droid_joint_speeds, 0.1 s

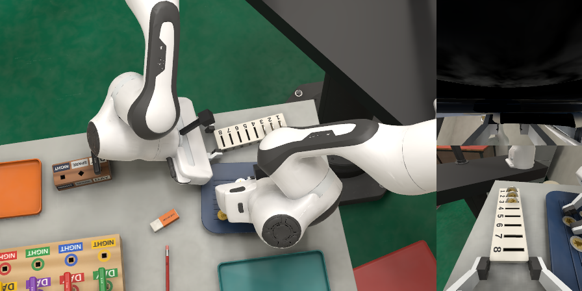R joints 17 55 11 79 34 88 39, 539 24 22, -76 38 -53, 44 90 0, 49. L joints -41 42 52 127 9 43 59, 523 163 21, -35 -57 -74, 85 -53 0, 25. Camera 938 588 1465, -25 -34 -90, -75 66 -4

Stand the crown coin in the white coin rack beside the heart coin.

[-0.01, -0.03, 0.00, 0.05, 0.00, -0.02, -0.02, 0.48, 0.04, -0.47, 0.10, 0.16, -0.07, 0.02, 0.11, 0.75]
